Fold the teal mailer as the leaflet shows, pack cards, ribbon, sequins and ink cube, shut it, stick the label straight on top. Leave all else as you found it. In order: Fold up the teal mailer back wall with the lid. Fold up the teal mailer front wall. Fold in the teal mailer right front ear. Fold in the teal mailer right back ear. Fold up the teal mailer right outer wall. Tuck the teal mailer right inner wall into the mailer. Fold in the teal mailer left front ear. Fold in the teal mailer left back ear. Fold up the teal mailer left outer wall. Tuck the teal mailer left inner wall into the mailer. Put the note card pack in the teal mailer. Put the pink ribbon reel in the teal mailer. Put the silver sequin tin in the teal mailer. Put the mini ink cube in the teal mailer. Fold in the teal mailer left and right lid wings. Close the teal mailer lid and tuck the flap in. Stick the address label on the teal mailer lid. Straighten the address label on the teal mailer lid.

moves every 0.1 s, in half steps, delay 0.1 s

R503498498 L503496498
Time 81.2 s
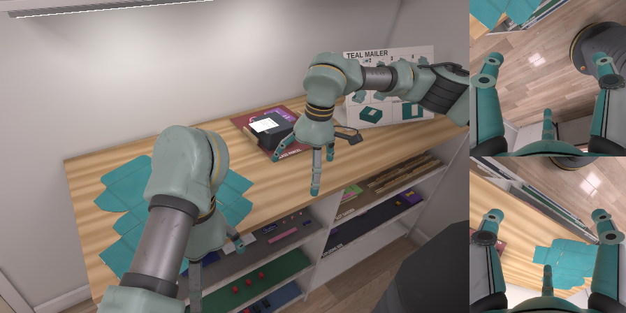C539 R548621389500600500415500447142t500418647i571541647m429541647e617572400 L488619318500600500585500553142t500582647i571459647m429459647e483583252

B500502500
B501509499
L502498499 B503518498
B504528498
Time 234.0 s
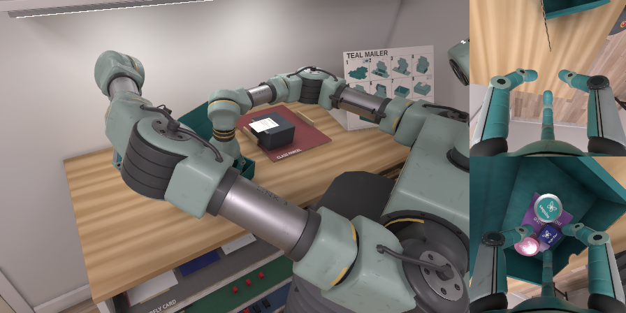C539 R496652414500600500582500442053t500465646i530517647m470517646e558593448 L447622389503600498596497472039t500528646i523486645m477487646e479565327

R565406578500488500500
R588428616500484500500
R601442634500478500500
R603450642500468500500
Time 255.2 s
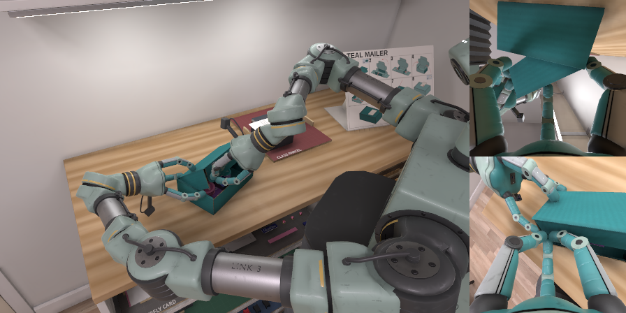C539 R492634394434575505565554553004t500490646i508506647m492505647e565579452 L473639402581526552445564553085t500570647i560465646m489494648e474616318

R505508497 L510502494507508517500m509502496
R508514493 L514506492511504519500m510502495
R509520492i505500501 L513510490514500520500m511501494
R510522494 L513512490515500522500
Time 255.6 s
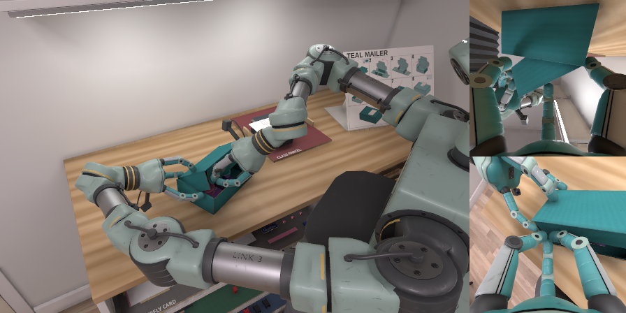C539 R493635394433574505564554554004t500490646i508506647m492505647e564580452 L473639402582531549443559557084t500569647i560465646m490496647e474612322

R510522494 L511514491514500520500
R509522495 L511512491514500520500
R507522496i506499502 L510512494513500518500
R505520497 L510512494513500518500
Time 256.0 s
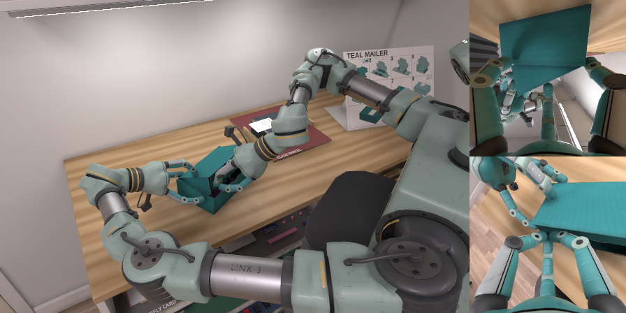C539 R494639393433574505564554554004t500490646i508506646m492505647e564582452 L475641401578536552437547562083t500569647i560465646m492496646e473614316

R505520497i506498502 L510512494512500516500
R503518496 L510512494512500516500
R503516496 L509514495509500516500
R503514496i505497501 L509512495509500516500
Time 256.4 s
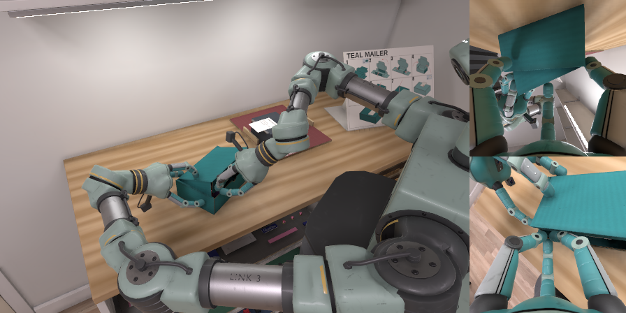C539 R495643393433574505565554553004t500490646i509506647m492505647e563585452 L475642401574540554433537565083t500569647i560465646m492497645e472615311

L507510496
hold
hold
Ri504496500
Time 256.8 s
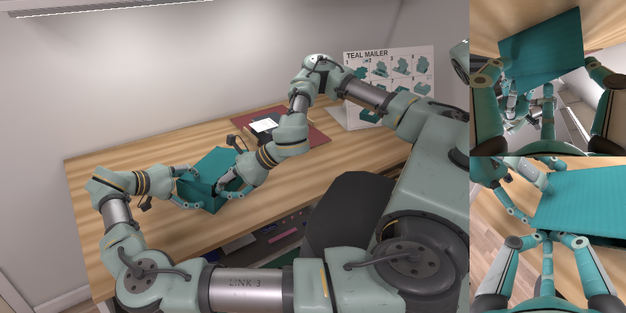C539 R496645393433574506565554553005t500490646i509506647m492505647e563586452 L476643401572542556431531566083t500569647i560465646m492497645e472616308

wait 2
R517490497
R532482496503500496500
R541466504504504479500i504496500
R538452515505510460500i503498501
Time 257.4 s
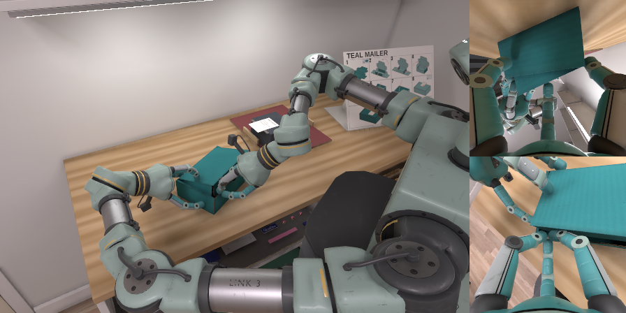C539 R497644392433574506565554554004t500490646i510504647m492505647e563586452 L476643401572542556431531566082t500569647i560465646m493496645e472616308

R535440526507514443500i499501500
R529434534508516433500i497503500 Lm493499505
R517440550508514441500 Lm491499505
R501454564504512454500i498502499 Lm489499505
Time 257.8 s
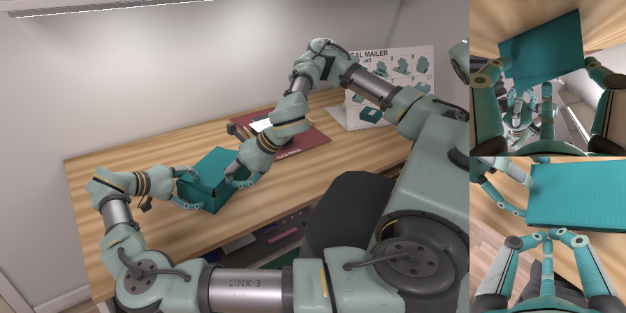C539 R503637396454588513579534551005t500490646i511503647m492505647e563573449 L476644400572542555431531566081t500569647i560465646m495496645e472616308

R493480573503508473500 Lm497499501
R487504571i499500500 Lm503500499
R490528552 Lm505500498
R495544528
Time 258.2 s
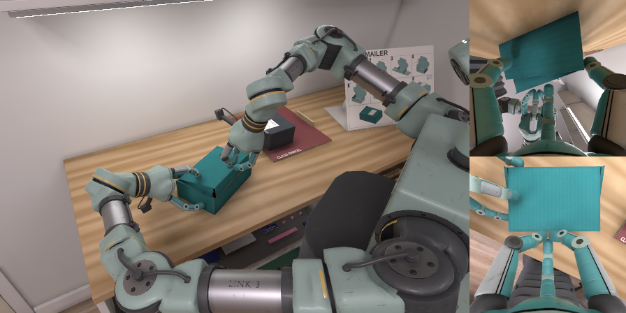C539 R503633407473595517587516547004t500490646i509505646m492505647e565567449 L476644400572542555431531566085t500569647i560465646m488495648e472616308

R499550510
R501546502
R502538499m499500500
R502532499
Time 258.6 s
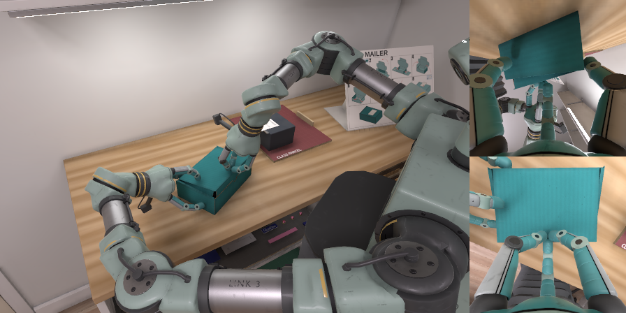C539 R502640410474595517587515547003t500490646i509505647m492505647e565571451 L476644400572542555431531566083t500569647i560465646m491495647e472616308

R503528501
R503524501
R503516501
hold
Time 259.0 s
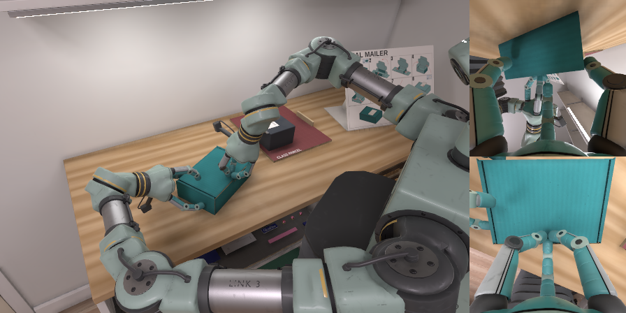C539 R502645410474595517587515547003t500490646i509505647m492504646e564575451 L476644400572542555431531566083t500569647i560465646m491495647e472616308

hold
Rm498501501
Rm497502501
hold
R503488501t500491501i508504500m488507502 L498490497
R503466501t500484500i514508500m480512501 L491476492
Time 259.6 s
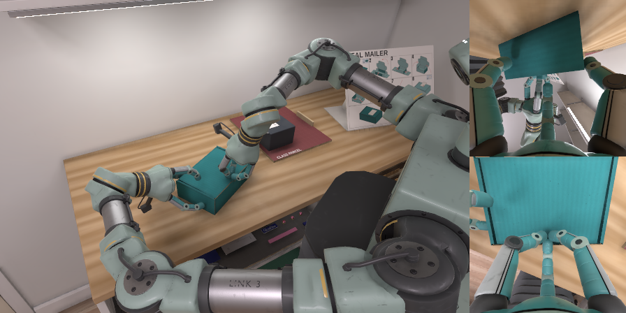C539 R502646410474595517587516547003t500490646i509505647m493504645e564575451 L476644400572542555431531566083t500569647i560465646m491495647e472616308

R509440508505492497500t500486500m478513501 L477460476
R517424522519480494500m486508500 L468446456
R532430544533464486500m499501500 L466436439499496507500
R544454562550448479500m505497500 L472434431494490517500
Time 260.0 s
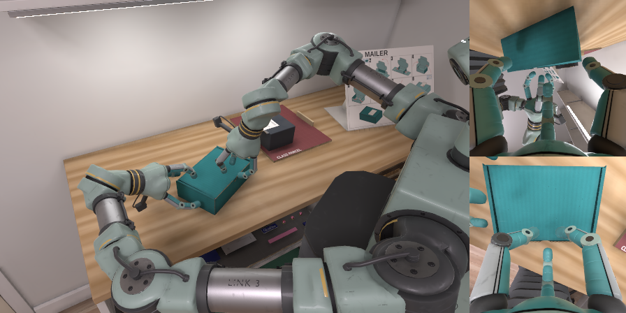C539 R503639411474595519586513550038t500475647i521512647m472516646e565570450 L473640398572542555431531566083t500568647i560465646m491495647e471613306

R555478577560438468500 L489442440488482532500
R559492584566432463500 L510458457482472545500
R561498587567432456500 L527472478482466554500
R560500590565434452500 L535480489482464554500
